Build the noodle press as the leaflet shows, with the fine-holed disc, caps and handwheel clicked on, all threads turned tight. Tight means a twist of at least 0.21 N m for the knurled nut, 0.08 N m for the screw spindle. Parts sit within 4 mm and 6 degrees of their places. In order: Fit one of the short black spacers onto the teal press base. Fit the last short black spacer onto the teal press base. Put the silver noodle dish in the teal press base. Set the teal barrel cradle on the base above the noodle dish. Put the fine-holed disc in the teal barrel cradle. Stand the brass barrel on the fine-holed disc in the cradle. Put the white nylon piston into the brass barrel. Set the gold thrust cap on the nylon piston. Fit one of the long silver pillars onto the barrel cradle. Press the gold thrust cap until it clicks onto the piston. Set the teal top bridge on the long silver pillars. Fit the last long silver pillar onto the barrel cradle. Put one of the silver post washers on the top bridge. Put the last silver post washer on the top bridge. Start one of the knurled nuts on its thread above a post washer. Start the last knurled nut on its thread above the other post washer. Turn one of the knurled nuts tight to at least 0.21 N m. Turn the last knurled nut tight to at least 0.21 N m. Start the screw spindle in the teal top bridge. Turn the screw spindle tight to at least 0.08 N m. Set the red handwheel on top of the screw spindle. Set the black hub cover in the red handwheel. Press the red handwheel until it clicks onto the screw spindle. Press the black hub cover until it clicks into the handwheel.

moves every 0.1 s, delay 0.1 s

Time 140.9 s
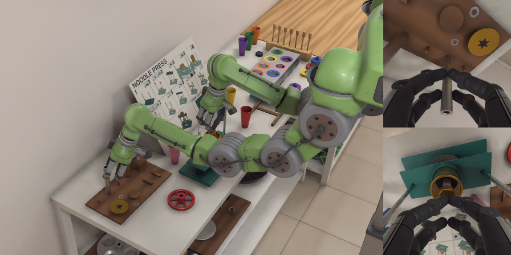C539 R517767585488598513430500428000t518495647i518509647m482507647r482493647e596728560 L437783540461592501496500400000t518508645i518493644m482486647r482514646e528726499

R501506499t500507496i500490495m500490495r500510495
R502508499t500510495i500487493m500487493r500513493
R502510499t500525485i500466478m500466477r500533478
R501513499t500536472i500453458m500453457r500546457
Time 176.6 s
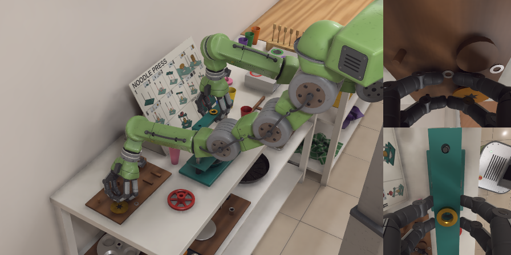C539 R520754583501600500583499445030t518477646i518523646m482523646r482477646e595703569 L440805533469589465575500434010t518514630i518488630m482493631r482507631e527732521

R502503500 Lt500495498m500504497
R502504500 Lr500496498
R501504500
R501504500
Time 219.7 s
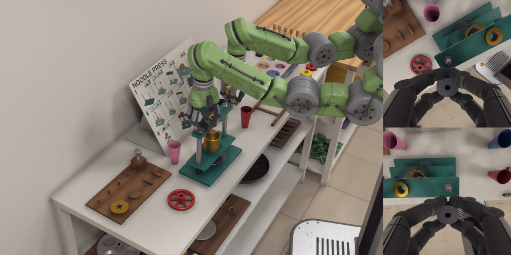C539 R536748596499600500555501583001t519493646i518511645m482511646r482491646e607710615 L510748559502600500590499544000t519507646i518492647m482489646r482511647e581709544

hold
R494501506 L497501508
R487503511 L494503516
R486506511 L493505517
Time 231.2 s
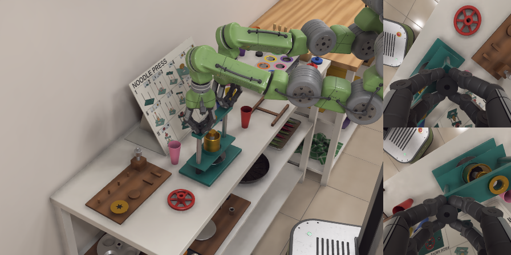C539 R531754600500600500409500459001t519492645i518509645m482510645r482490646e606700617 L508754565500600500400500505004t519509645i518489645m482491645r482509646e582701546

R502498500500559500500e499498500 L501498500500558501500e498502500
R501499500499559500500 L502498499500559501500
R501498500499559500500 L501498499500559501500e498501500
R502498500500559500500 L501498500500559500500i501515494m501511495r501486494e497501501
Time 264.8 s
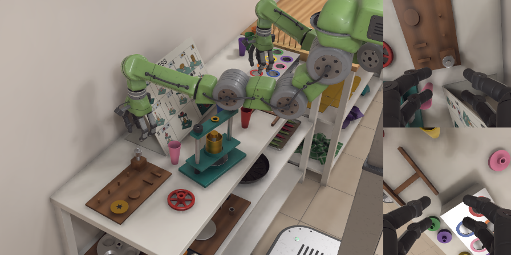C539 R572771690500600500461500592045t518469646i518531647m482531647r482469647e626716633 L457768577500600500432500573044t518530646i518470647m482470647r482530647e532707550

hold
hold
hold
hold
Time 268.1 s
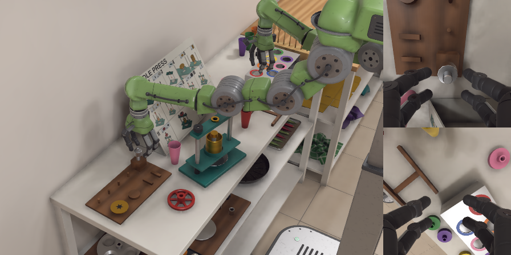C539 R573771690500600500461500592045t518469646i518531647m482531647r482469647e626716634 L458789578500600500415500553043t518530646i518470647m482471647r482529647e530715552

Lt500489500i500512500m500512500r500488500
Lt500495501i500505500m500505500r500498500
Lt500497499i500506498m500504498r500495498
Lt500494497i500511495m500508496r500491496
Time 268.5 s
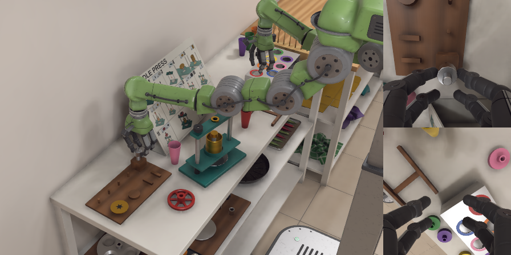C539 R573771690500600500461500592045t518469646i518531647m482531647r482469647e626716634 L457788578500600500415500553025t518520647i518479647m482483647r482518647e530715552

Lt500491496i500514494m500510495r500488495
Lm500508497
Lt500489496i500514495m500506498r500494498
Lm500503500
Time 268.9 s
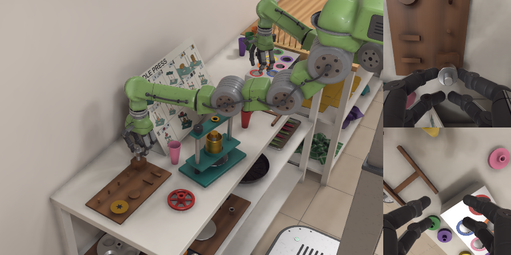C539 R573771690500600500461500592045t518469646i518531647m482531647r482469647e626716634 L457789578500600500415500553023t518520646i518481646m482492642r482508642e530715552

hold
hold
L501491499
L501482499
L501471500
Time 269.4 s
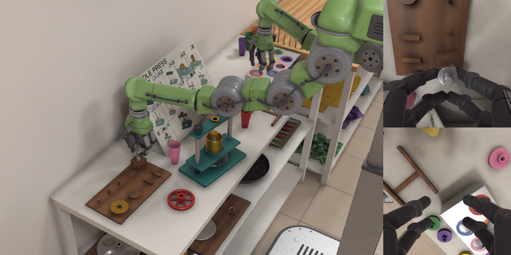C539 R573771690500600500461500592045t518469646i518531647m482531647r482469647e626716634 L457788577500600500415500553023t518520646i518481646m482493643r482507642e530714552

L503463501500499500500
L507460506500498500500
L513461512500497500500
L520459522499496499500
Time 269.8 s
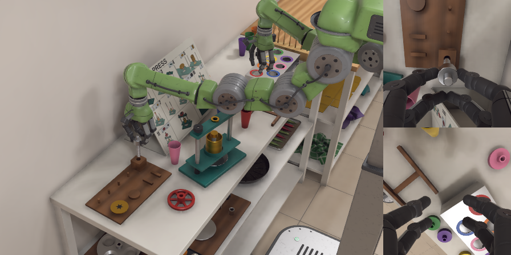C539 R573771690500600500461500592045t518469646i518531647m482531647r482469647e626716634 L458774578499600500415499552023t518520646i518481646m482493643r482507642e532712552

L527455530499495499500
L531454535500494499500
L533456537500494499500
L533459538500494499500
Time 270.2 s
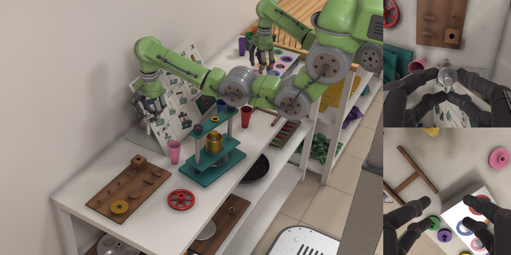C539 R573771690500600500461500592045t518469646i518531647m482531647r482469647e626716634 L468757590499600500411499546023t518520646i518481646m482493643r482507642e537708556

L531463536500494499500
L525471528500496499500
L518479518500497499500
L509489508
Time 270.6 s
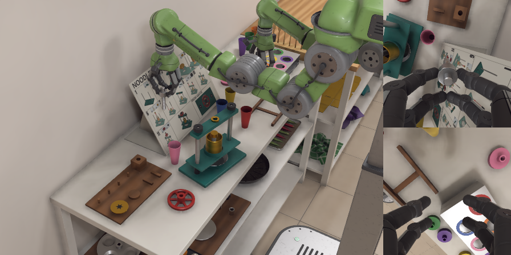C539 R573771690500600500461500592045t518469646i518531647m482531647r482469647e626716634 L480742604500600500408499539023t518520646i518481646m482493643r482507642e542701563

L503496502
L501499499500500500500
L501499499
hold
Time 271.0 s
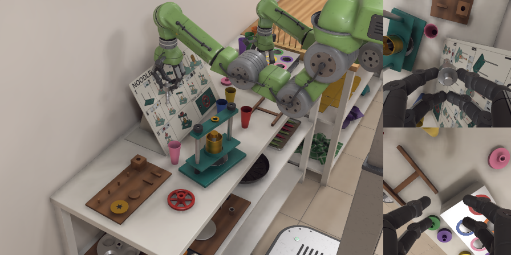C539 R573771690500600500461500592045t518469646i518531647m482531647r482469647e626716634 L482740606500600500407500538023t518520646i518481646m482493643r482507642e543699564

hold
hold
R501499498
hold
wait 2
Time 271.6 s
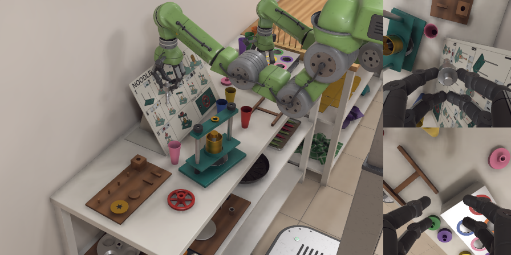C539 R573771690500600500461500592045t518469646i518531647m482531647r482469647e626716633 L482740606500600500407500538023t518520646i518481646m482493643r482507642e543699564

B498502504
B491507516
B481514534
B471520551
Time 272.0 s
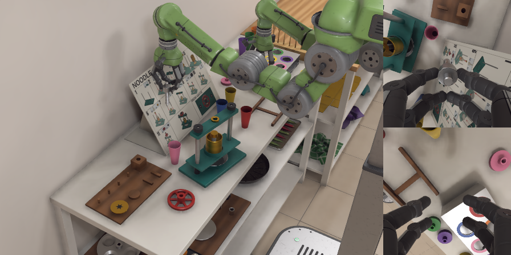C539 R571772688500600499460501592045t518469646i518531647m482531647r482469647e625716632 L482740603500600500407500536023t518520646i518481646m482493643r482507642e544699561

B465525562
R502496493 Lt500489496i500513496 B461528568
B461528568
B464525562
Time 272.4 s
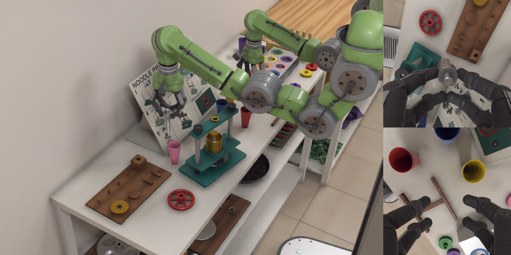C539 R558771659500600500445500584045t518469646i518531647m482531647r482469647e621715613 L484739560500600500402500520023t518520646i518481646m482493643r482507642e552699530

B471520552
B480514536
B490507519
hold
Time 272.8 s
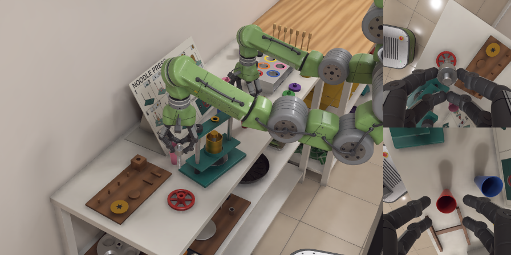C539 R551771631500600501433500574045t518469646i518531647m482531647r482469647e618716597 L493739522500600501400500505023t518519646i518480647m482493643r482507642e564699504

hold
hold
hold
hold
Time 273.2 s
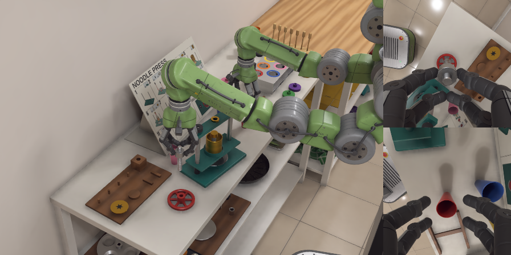C539 R549772632500600500432500574045t518469646i518531647m482531647r482469647e618716596 L492740522500600500400500504023t518519646i518480647m482493643r482507642e564699503

hold
hold
hold
hold
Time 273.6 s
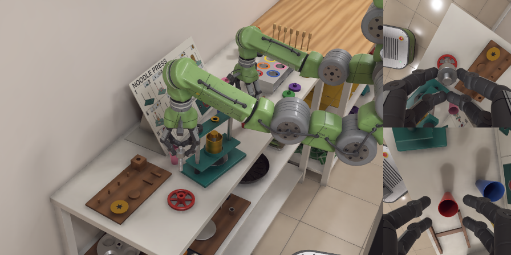C539 R550771631500600500432500574045t518469646i518531647m482531647r482469647e619716596 L493739521500600500400500504023t518519646i518480647m482493643r482507642e565699502

hold
L504496509500498500500
Re499501501 L509492520500496500500e503493510
L513489534500495501500
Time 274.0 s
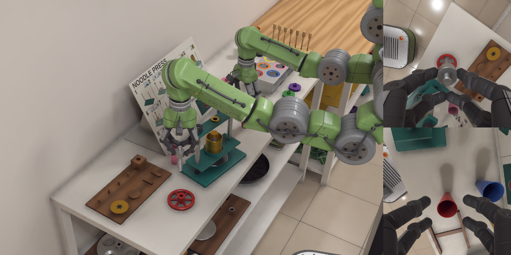C539 R550772631500600500432500574045t518469646i518531647m482531647r482469647e619716596 L493739523500600500400500503023t518519646i518480647m482493643r482507642e565699503

L515487544500493501500
L516486552500492500500
L515485555499491500500
L514486555499491500500
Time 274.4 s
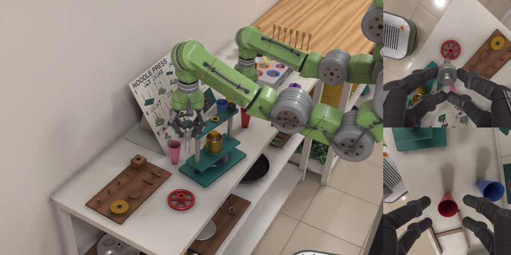C539 R550771631500600500432500574045t518469646i518531647m482531647r482469647e619716596 L498735540499600500400499493023t518519646i518480647m482493643r482507642e567696511

L515487555500491500500
L518492554501492501500
L521497553501493501500
L525504551500494501500
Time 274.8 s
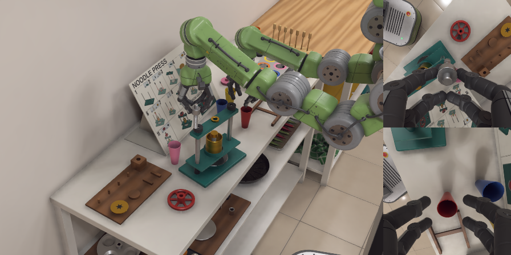C539 R550771631500600500432500574045t518469646i518531647m482531647r482469647e619716596 L504730564499600499402499481023t518519646i518480647m482493643r482507642e566692524

L527507549501495501500
L525510541501496500500
L521509532501497500500
L513509518
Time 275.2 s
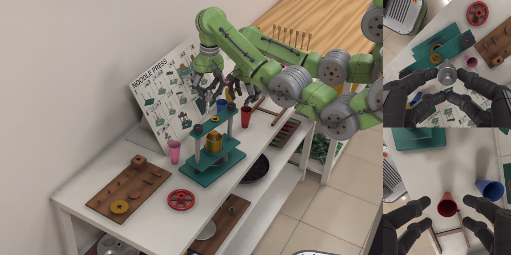C539 R550771631500600500432500574045t518469646i518531647m482531647r482469647e619716596 L515733584499600498404498473023t518519646i518480647m482493643r482507642e570695535

L507508507
L502504500
hold
hold
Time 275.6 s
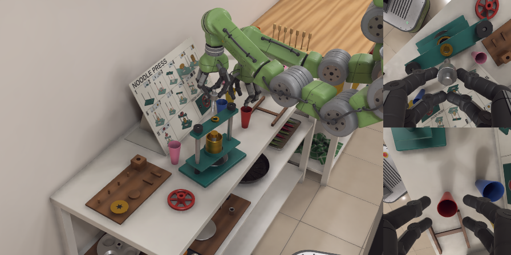C539 R550771631500600500432500574045t518469646i518531647m482531647r482469647e619716596 L518737590498600499404498472023t518519646i518480647m482493643r482507642e571697538

hold
hold
hold
hold
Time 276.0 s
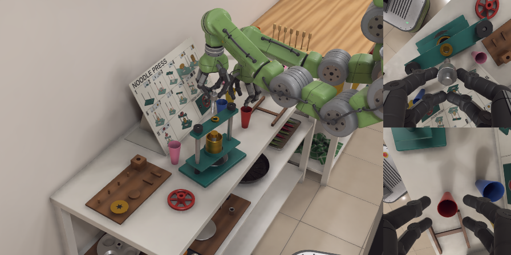C539 R550771631500600500432500574045t518469646i518531647m482531647r482469647e619716596 L518737590498600499404498472023t518519646i518480647m482493643r482507642e571697538

L501499497
Le503486496
hold
L502498498
hold
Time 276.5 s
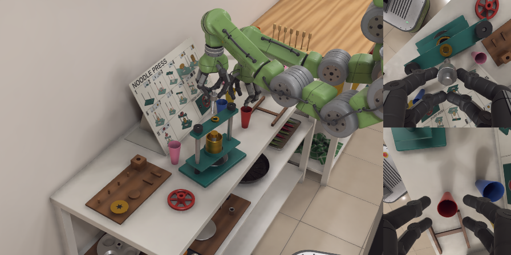C539 R550771631500600500432500574045t518469646i518531647m482531647r482469647e619716596 L518737590498600499404498472023t518519646i518480647m482493643r482507642e572696538

L503499494
L506500485501500499500
L507502482
Re498501501 L505504487500500499500e503500491
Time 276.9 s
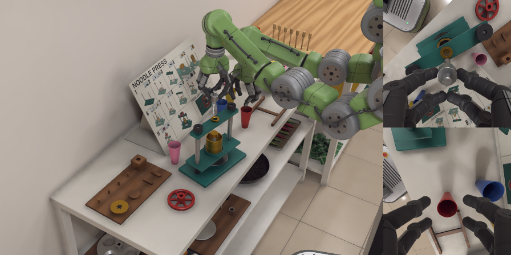C539 R550771631500600500432500574045t518469646i518531647m482531647r482469647e619716596 L519737587499600500404499472023t518519646i518480647m482493643r482507642e573698536

L503505494
L501506498
L501507499
L501507499
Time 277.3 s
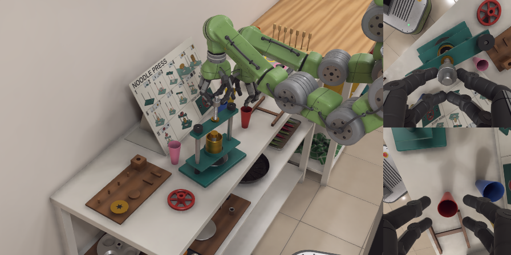C539 R550771631500600500432500574045t518469646i518531647m482531647r482469647e619716596 L520740584500600500404500472023t518519646i518480647m482493643r482507642e574699533

L503507498500513500500
L507503498500535500500
L509502498500552500500
L510502497500558499500
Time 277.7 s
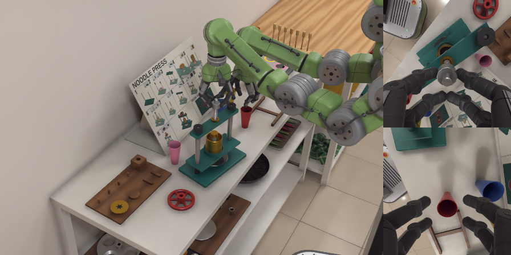C539 R550771631500600500432500574045t518469646i518531647m482531647r482469647e619716596 L521742584500600500400500494023t518519646i518480647m482493643r482507642e575700533

L509502495500559499500
L508502493500559500500
L507501492500559500500
L506502490500558500500
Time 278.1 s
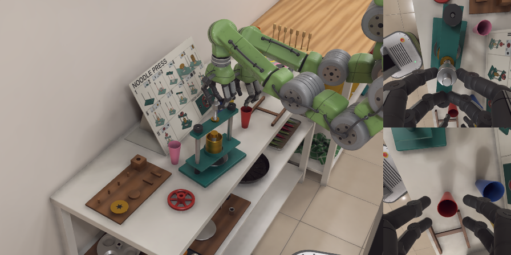C539 R550771631500600500432500574045t518469646i518531647m482531647r482469647e619716596 L524743583500600500429500570022t518519646i518480647m482493643r482507642e578697531

L504502490500558500500
L502502489500558500500
L500501489500558500500e501500494
L498501490500559500500e499503496
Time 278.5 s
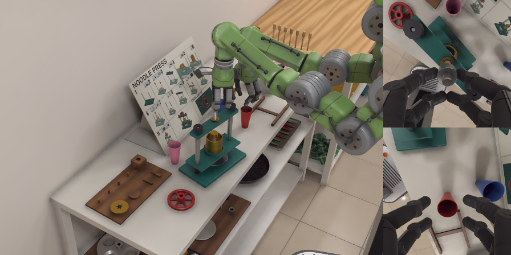C539 R550771631500600500432500574045t518469646i518531647m482531647r482469647e619716596 L525743580499600500504500600022t518519646i518481646m482493643r482507642e581695527

L496501491499559500500e497503497
L495501492499558500500
L496501494500546500500
L498501496500524500500
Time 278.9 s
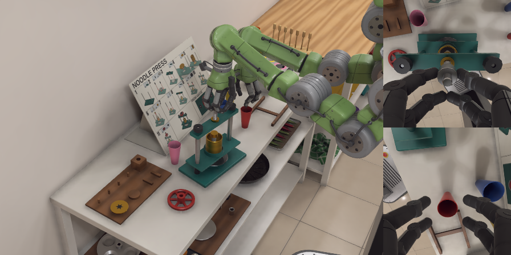C539 R550771631500600500432500574045t518469646i518531647m482531647r482469647e618717596 L524743577499600500578501563022t518519646i518481646m482493643r482507642e580695525

hold
hold
Lt500492498i500511497
Lt500497499i500504499m500501500r500499500
Lt500501500i500499500m500499500r500501500
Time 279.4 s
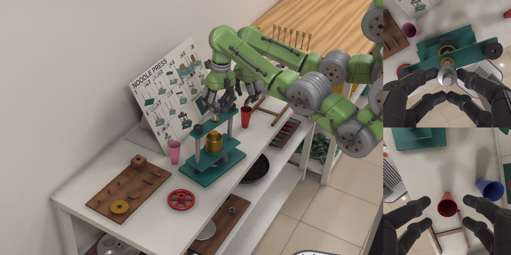C539 R550771631500600500432500574045t518469646i518531647m482531647r482469647e618717596 L523743576499600500589501545023t518519646i518480647m482493643r482507642e580694525

Lt500501500i500499500
Lt500502500i500498500m500498500r500502500
Lt500502500i500498500m500497500r500503500
Lt500502500i500498500m500497500
Li500499500
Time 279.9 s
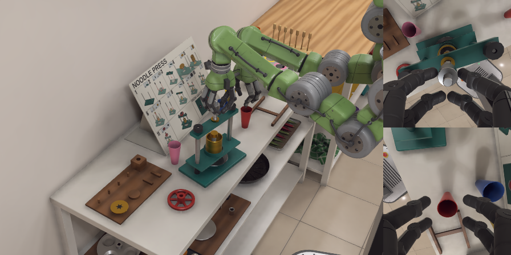C539 R550771631500600500432500574045t518469646i518531647m482531647r482469647e618717596 L523744576499600500589501545028t518522646i518478647m482491643r482509643e580694525

L502499499500496500500m500492502r500508502
L504499501500477500500t500499500m500491503r500510503
L506499503500456500500m500491503r500510503
L506498505500445500500m500494502r500507502
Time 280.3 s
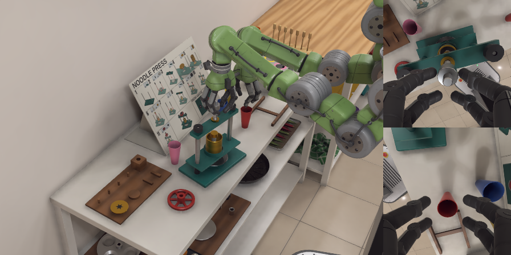C539 R550771631500600500432500574045t518469646i518531647m482531647r482469647e618717596 L524744577499600500583501556030t518523646i518477647m482484644r482515644e580695525

L506498506501443500500m500496501
L504498507501443500500
L502499507500443500500
L500499507500443500500t500501500
